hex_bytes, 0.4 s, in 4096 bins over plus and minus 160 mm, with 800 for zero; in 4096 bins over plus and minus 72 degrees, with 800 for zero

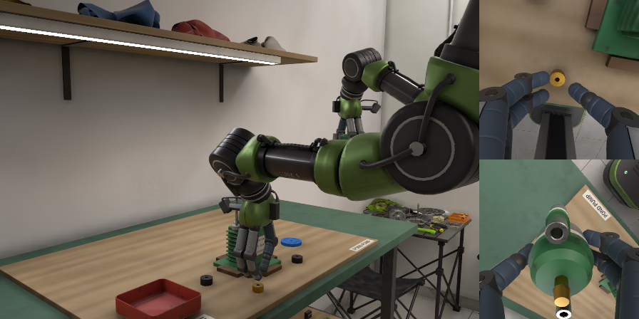R 300 117 1172, 0 100 0, 14 0 -99, 49, tips 0 -33 145, 12 34 146, -12 33 146. L 37 308 786, 0 100 0, 58 0 82, 21, tips 0 19 145, 12 -19 147, -12 -18 147. Base. Camera 366, 0 12 99, 100 0 0

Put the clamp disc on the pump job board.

800800800800800800BB68008008008008008008008008008018027E0800800800C058008008008008008008007F3800800800800
